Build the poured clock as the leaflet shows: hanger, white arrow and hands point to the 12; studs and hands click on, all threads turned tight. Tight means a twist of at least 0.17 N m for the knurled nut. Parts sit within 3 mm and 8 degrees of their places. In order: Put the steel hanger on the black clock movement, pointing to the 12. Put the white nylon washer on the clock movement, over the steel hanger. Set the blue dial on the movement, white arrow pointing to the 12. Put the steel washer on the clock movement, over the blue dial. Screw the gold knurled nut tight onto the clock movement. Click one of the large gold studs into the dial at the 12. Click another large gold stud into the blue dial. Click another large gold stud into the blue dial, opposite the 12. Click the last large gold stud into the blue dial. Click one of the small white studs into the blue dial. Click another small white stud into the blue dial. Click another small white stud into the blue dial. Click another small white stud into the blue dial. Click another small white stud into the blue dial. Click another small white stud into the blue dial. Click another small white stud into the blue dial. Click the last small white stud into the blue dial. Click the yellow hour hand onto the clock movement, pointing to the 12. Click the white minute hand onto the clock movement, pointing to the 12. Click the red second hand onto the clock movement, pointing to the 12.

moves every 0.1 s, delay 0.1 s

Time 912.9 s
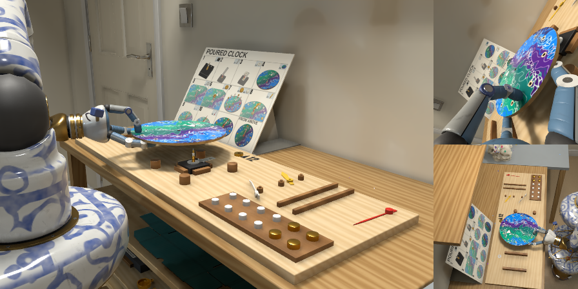C516 R456559511597499525501600500097t500523620i560541646m438541647e397484465

R521501472500525499500
R518500475501521499500
R513500481501516499500
R509500488500511499500
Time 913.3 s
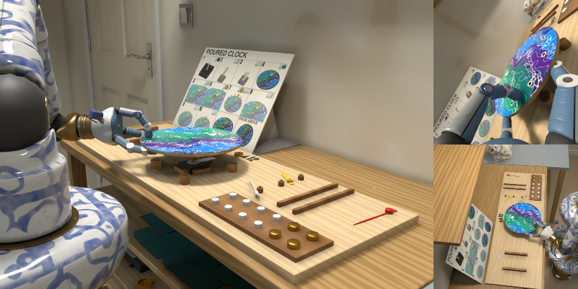C516 R464559499600499492501600500096t500522621i560541647m438540647e402487469

R505500494
R502499498
hold
hold
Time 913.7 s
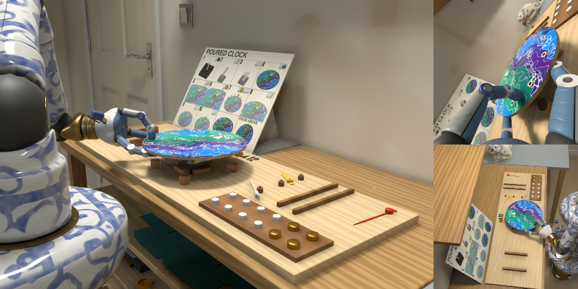C516 R465559496599499485501600500097t500522621i560541646m438541647e404488470

R498504500
R496508499
R496510500
R499510500
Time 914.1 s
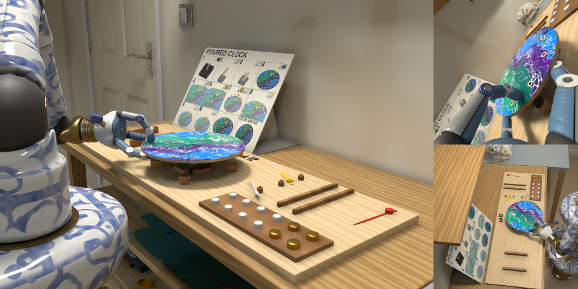C516 R464562496599498485501600500096t500522621i560541647m438540647e403489471

R500511500
R500512499
R500512499
R500512500
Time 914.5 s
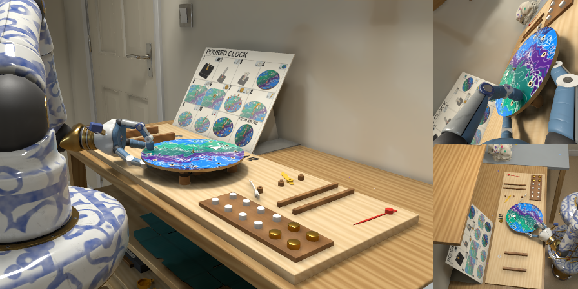C516 R464567496599498485502600500096t500521621i560541647m438540647e403494474

R500510500500500501500
R500507500
hold
hold
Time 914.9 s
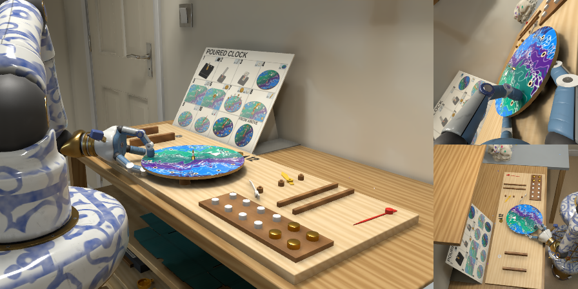C516 R464570496599499485501600500096t500522621i560541646m438540647e403496475

hold
R500500500500500501500t500483519i499500502m500500502
Rt500474524i496498504m504498504
R501499500500500500500t500479518i493497505m506498504
Rt500486505i496497503m502500502
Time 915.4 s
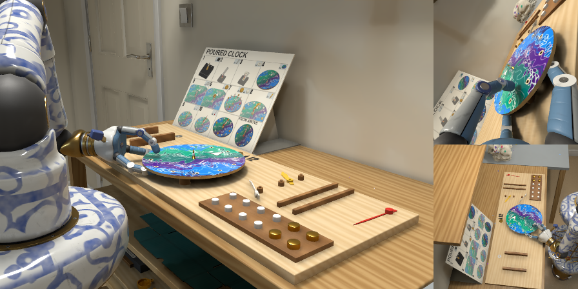C516 R464571496599500485500600500082t500504640i558540649m439540649e403496475

R500500500t500487503i504500501m494502499
Rt500485504i514504496m485505495
Rt500479507i521508492m479507491
Rt500475506i520508491m482506491
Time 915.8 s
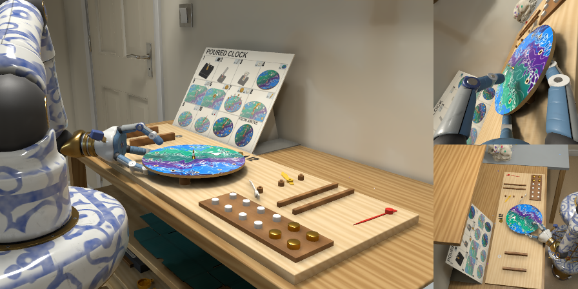C516 R464571497599500485500600500097t500487645i564541649m432543648e403496475

Rt500475504i517508490m492503495
Rt500481502i508505494m504501501
Ri499504498m507501502
R500500499i495503500m505501501
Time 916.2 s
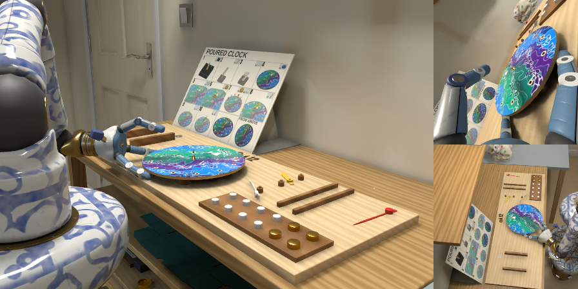C516 R464570497599500485500600500133t500458650i580547641m423545643e403496475

R497500500m500502499
R483502502501500502500i500503499m501501500
R470503504501500504500m502501500
R476503503i504504498m502501500
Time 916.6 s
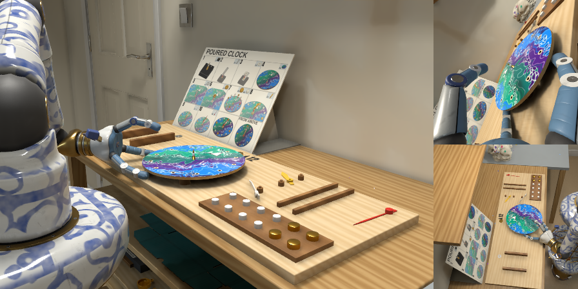C516 R460571497599501485499600500130t500456650i576546643m427545644e402496474

R490502501m499502499
Ri500501500m499503499
Ri499500500
R498500500t500480497i489490506m505496501
R490499502t500481496i485487506m509493501
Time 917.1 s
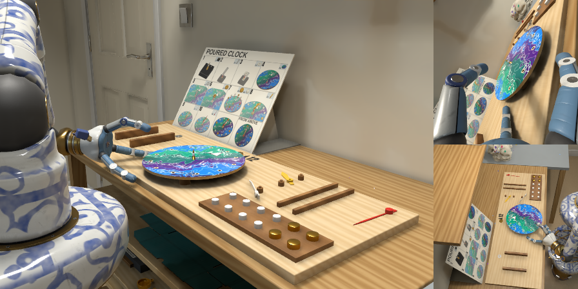C516 R455571498599503485497600501131t500456651i578550641m429543645e400496474

R483495503500501501500t500489496i483487504m512491501
R487485505503508504500t500499498i487491501m511493500
R498476508506517509500t500502499i490493500m511494500
R514474520510524516500t500502500i489493500m511494500
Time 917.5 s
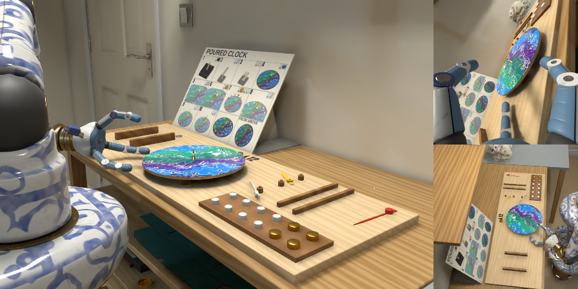C516 R450568499598506480494600503116t500440647i560535646m441534646e399494473

R526476532514528522500t500502500i489493500m511493500
R535486540517529526500t500504500i489494500m511493500
R540495543520528527500t500506500i489494500m511494500
R542500544522525527500t500507500i489494498m511494496
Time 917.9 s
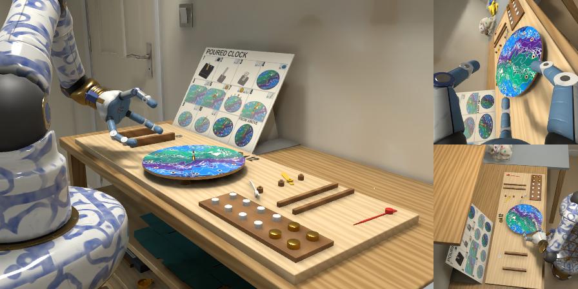C516 R458560510577539450471592528094t500443646i547527646m454526646e416490474

R543501542525523526500t500507500i489494494m511494492
R542502537528521525500t500508500i490494490m511494487
R541504532530519523500t500510497i489493489m510494490
R538506532532518522500t500511492i490494492m509494494
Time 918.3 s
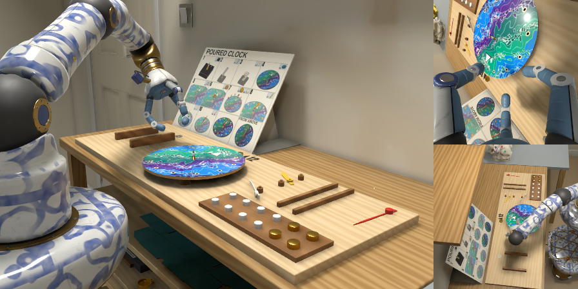C516 R475561527537579451459561568066t500452646i533519641m469518638e439499478

R534510532533516520500t500512489i491495496m508495498
R525514526530513515500t500512490m504498500
R515515518524510510500t500510494m503499500
R507510509515505506500t500507497i498499500
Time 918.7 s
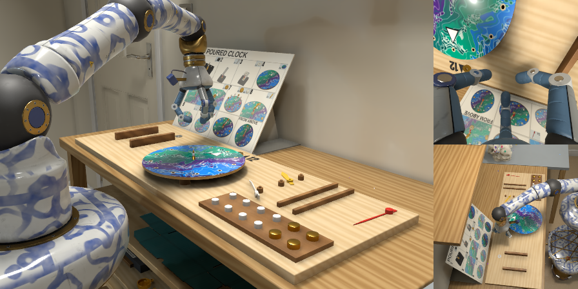C516 R488566540505599487467514594039t500467635i522513633m479512633e457497472

Rt500505499
Rt500498502i497498499m502498499
Rt500500499i489494494m510494494
Rt500503499i501500500m499500500
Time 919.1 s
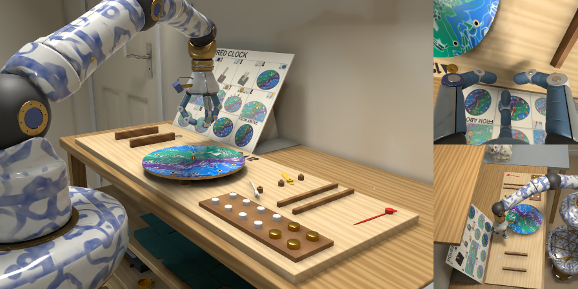C516 R489568542500600500471500596032t500474633i520512633m480512632e461493468

Rt500504499i503502502m497502502 B500506500
Rm495503503 B500516500
Ri502501501 B500527499
B500535499
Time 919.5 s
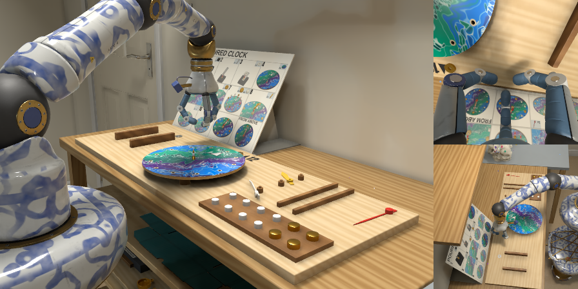C516 R488568544500600500471500596030t500476633i519511633m480511632e459493470

B500541499
B500544499
B500543499
R500500500 B500539499
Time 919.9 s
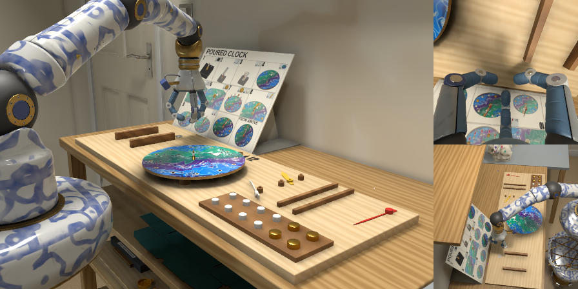C516 R478569558500600500471500596030t500477633i520511633m480511633e449493483

B500532499
B500522499
B500511500
hold
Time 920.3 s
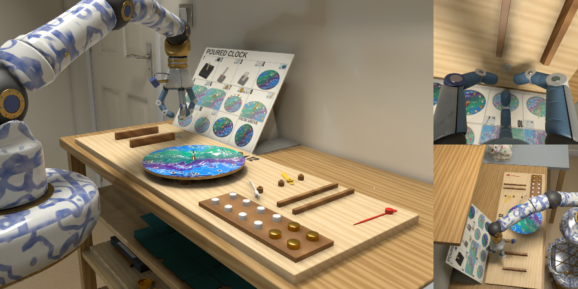C516 R471569569500600500472500596030t500477633i520511633m480511633e442493494

hold
hold
R500511499
R501523497
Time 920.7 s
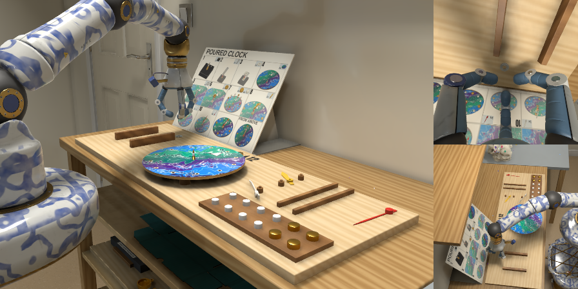C516 R470569569500600500472500596030t500477633i520511633m480511633e441493495

R501531497
R501530498
R500523499
R500514500
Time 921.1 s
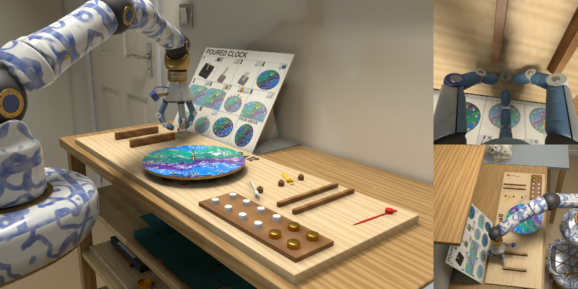C516 R470580568500600500472500596030t500477633i520511633m480511633e442496496

hold
R500502499
hold
hold
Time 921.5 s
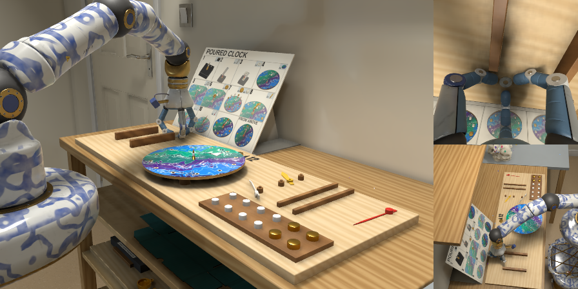C516 R471583568500600500472500596030t500477632i520511632m480511632e443497496

R500502500500500500500t500503500i498499500m502499500
Rt500505500i496498500m504498500
hold
Rt500504501i496498501m503498501
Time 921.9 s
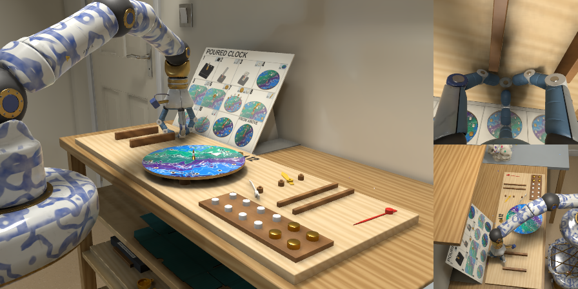C516 R471583568500600500472500596024t500481632i517510632m482510632e443497496

Ri496498501m503498501
Rt500503501i496498501m503498501
Rt500503500i496497500m504498500
Rt500504500i496497500m504498500
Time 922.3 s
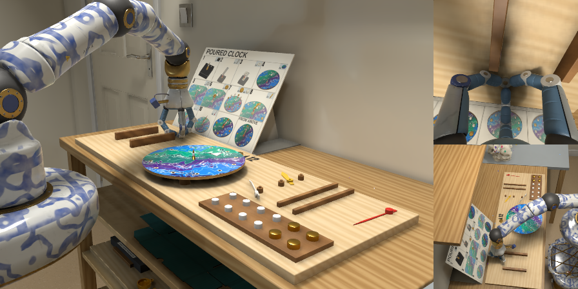C516 R471583568500600500472500596016t500484633i513508633m486508632e443497496

Rt500500499i498499499m502499499
Rt500502498i496497497m504497497
R500502499t500503497i495497496m505497496
R500498499
R500493499m505498497
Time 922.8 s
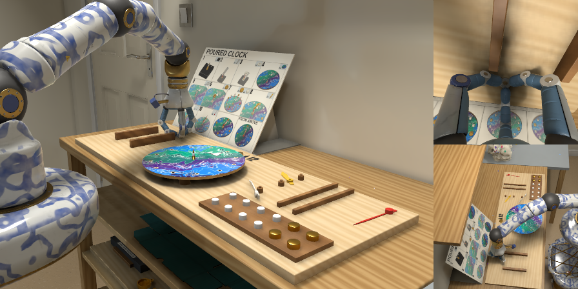C516 R471583568500600500472500596016t500484632i513508633m486508632e443497496

R500485500t500503498
R500478499
R501469493
R504464483
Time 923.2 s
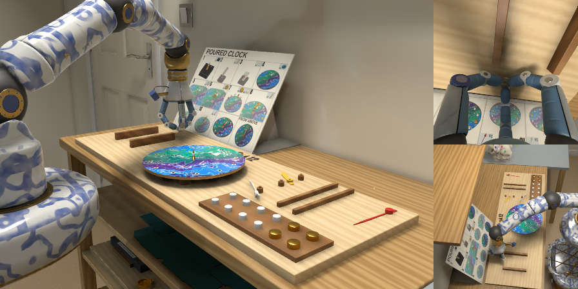C516 R471576568500600500472500596016t500484632i513508633m486508632e442494495

R508472463500501500500
R512486445500502500500
R514495435499504500500
R514498433499505501500
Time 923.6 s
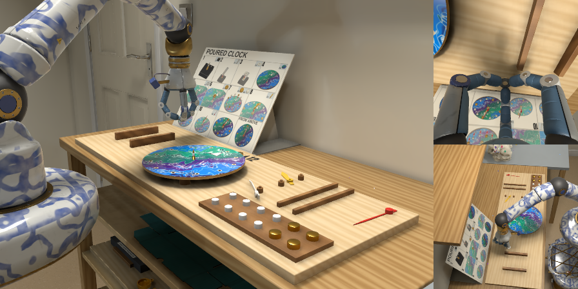C516 R474567550501600501474499596015t500484632i513508633m486508632e442478483

R514499433499505501500
R515499433499505501500
R514500433499505500500
R514500434499504500500
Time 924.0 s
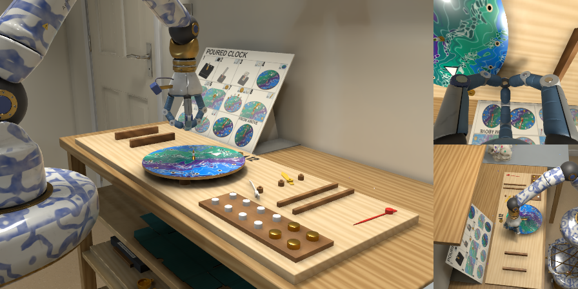C516 R480567522500600501481499598015t500484632i513508633m486508632e441464466

R513500439499504501500
R512501447499505501500
R508504461499504500500
R505506475499503500500
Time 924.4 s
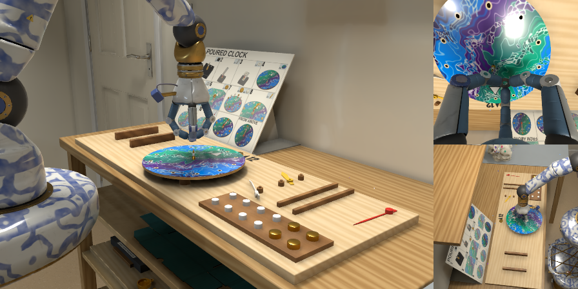C516 R484567498500600501487499599015t500484632i513508633m486508632e438457452

R503505488
hold
hold
hold
R500503500
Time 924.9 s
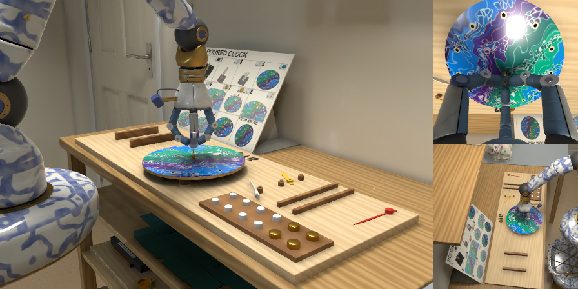C516 R485569493500600500489500599015t500484632i513508633m486508632e438456450

R500508499
R500516499
R500520499
R500516500
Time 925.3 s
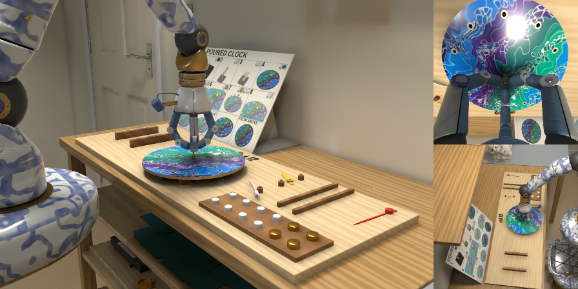C516 R485572493500600500489500599015t500484632i513508633m486508632e440457451

R500508500
R499503500
hold
R500500500
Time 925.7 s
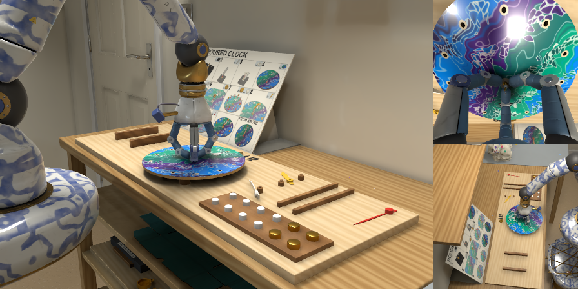C516 R485577493500600500489500599015t500484632i512508632m486508632e442459453

hold
Rt500502499i497497498m504499498
Rt500501499i499499499m501500499
Rt500499500i501500500m499500500
Rt500498500i501501500m499501500
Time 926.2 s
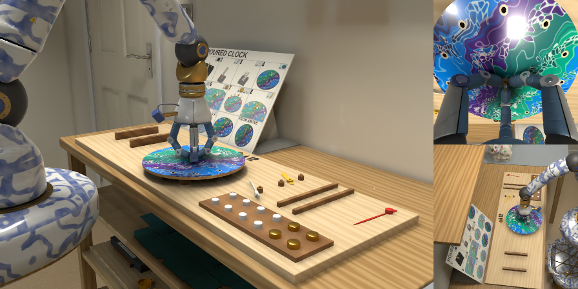C516 R485577493500600500489500599015t500484632i513508632m486508632e442459453

Rt500497500i502501500m498501500
Rt500496500i504503500m497502500
Rt500493500i508504500m494504500
hold
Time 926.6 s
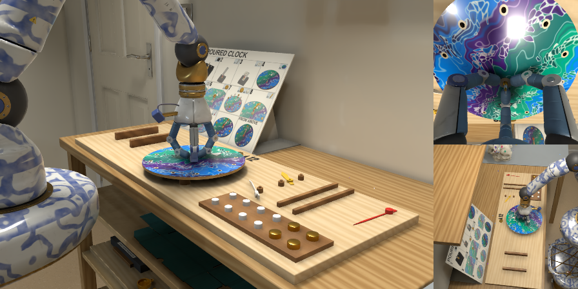C516 R485577493500600500489500599022t500480632i515509632m484509632e442459453

hold
hold
R500499500
R500494500
R500487500
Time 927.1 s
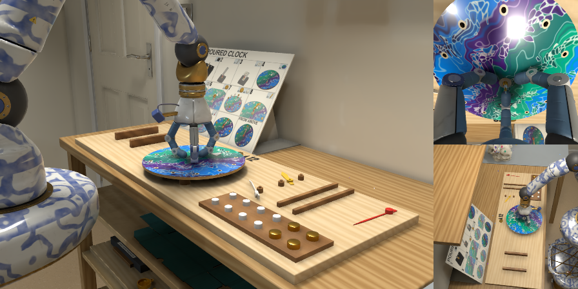C516 R485577493500600500489500599033t500475632i521512632m479512632e442459453

R502476502
R507470507
R519478518500499500500
R530492529500496500500
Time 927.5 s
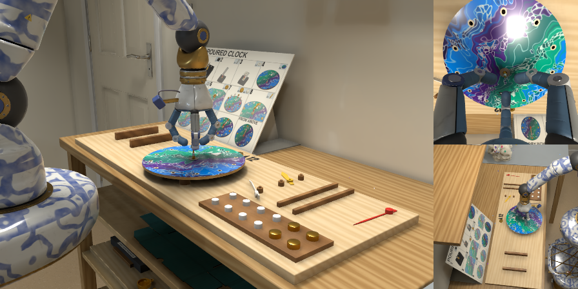C516 R486568494500600500489500599033t500475632i521512632m479512632e439457450

R535502535500494501500
R536504535500493500500
R536504535500493499500
R534505534500493499500
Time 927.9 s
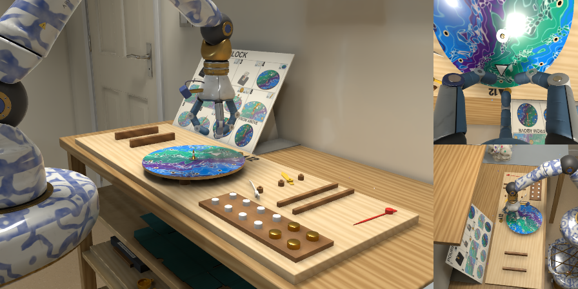C516 R500566507499600500482500598033t500475632i521512632m479512632e449465458

R528504529501494499500
R521503521501495499500
R511502511501497499500
R504501504
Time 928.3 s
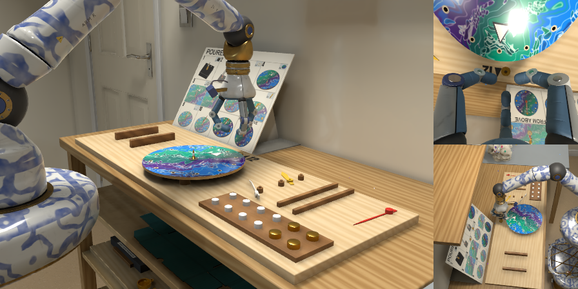C516 R512568519500600499473500596033t500475632i521512632m479512632e458477466

hold
hold
R501512500
R501524500
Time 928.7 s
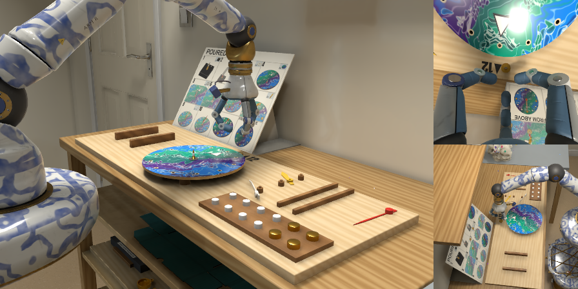C516 R513568520500600500472500596033t500475632i521512632m479512632e459478467

R500532500
R500532500
R500524500
R500515500
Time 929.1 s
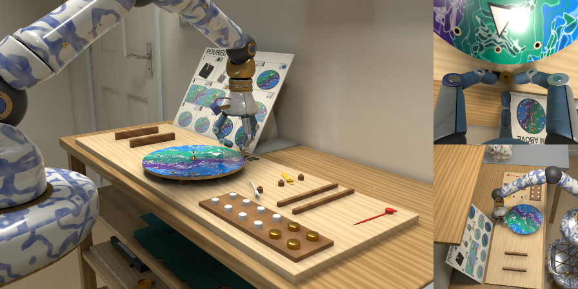C516 R514580520500600500472500596033t500475632i521512632m479512632e462482469

hold
hold
R500501500t500503501i498499501m501499501
Rt500506501i496498501m503498501
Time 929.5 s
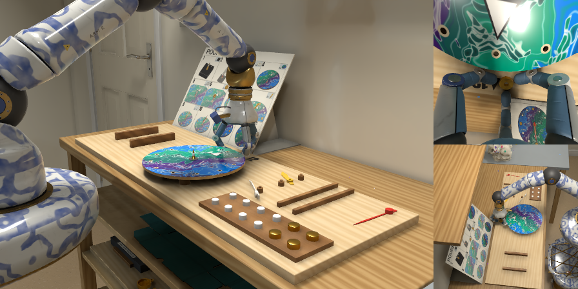C516 R514583520500600500472500596033t500475632i521512632m479512632e462484469

hold
Rt500504500i496498500m504497500
Rt500503500i496498500m504497500
Rt500503500i496498500m504497500
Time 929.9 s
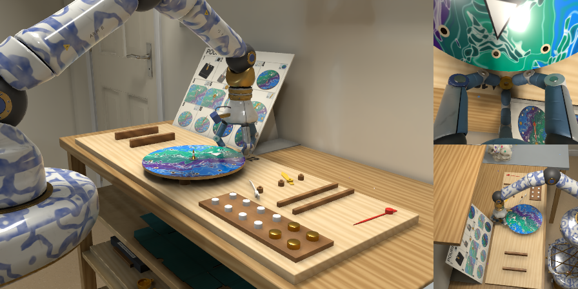C516 R514583520500600500472500596024t500481633i517510632m482510632e462484469

Rt500498500i501500500m504498500
Rt500499499i499499499m501500499
Rt500502498i496498497m503499497
Rt500505497i493496496m505497496
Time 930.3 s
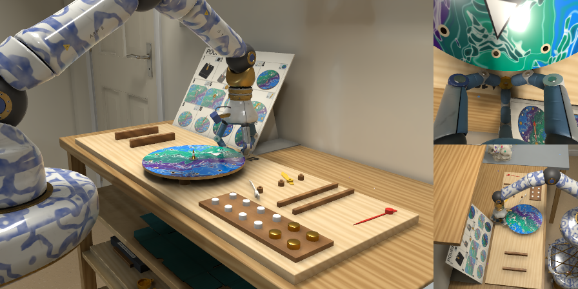C516 R514583520500600500472500596020t500481632i516509632m485508632e462484469

R500500500t500505498i493496496m506497497
R500496500
R500492500i494496497
R500489500
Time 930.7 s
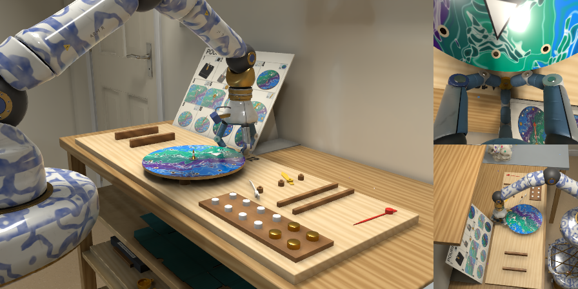C516 R514583520500600500472500596018t500483632i515509631m486508631e462484469

R500488500
R500483500
R499478499500499500500
R496475496500493500500
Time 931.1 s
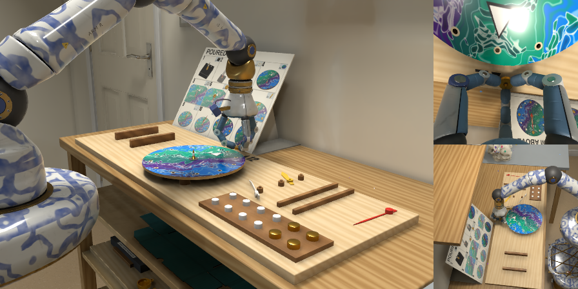C516 R514578520500600500472500596018t500482632i515508632m486508632e461481468

R493476493500485501500
R488482488500475501500
R484488483500465501500
R481494481500461500500
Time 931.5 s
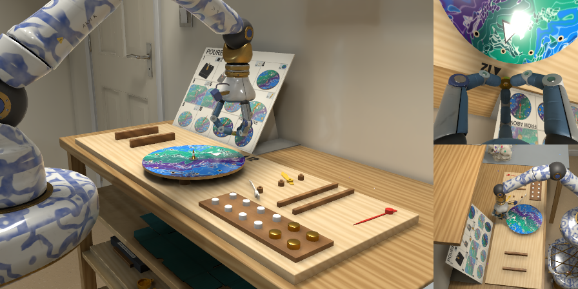C516 R511569517500600500453500588018t500482632i515508632m486508632e458475463

R480497481500460500500
R480499481500460501500
R480499480500460501500
R480500480500460501500
